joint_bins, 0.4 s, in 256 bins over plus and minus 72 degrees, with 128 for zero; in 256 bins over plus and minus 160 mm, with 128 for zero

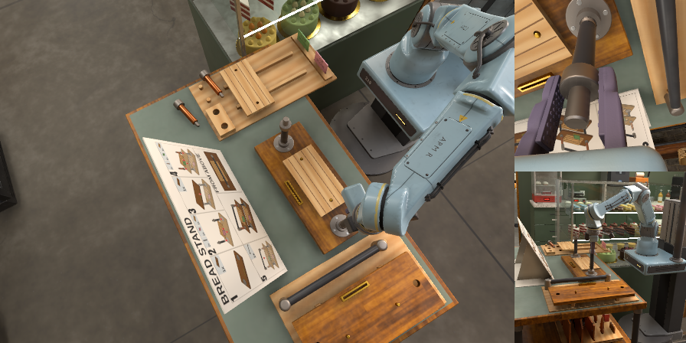R joints -49 47 -31 71 -133 -81 -128, 577 343 158, 0 0 -100, 18 98 0, 31. Torso joints 522. Base. Camera 799 329 853, -11 -30 -95, -87 49 -5

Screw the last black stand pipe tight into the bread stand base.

125 132 116 126 140 123 202 3 128 128 128 128
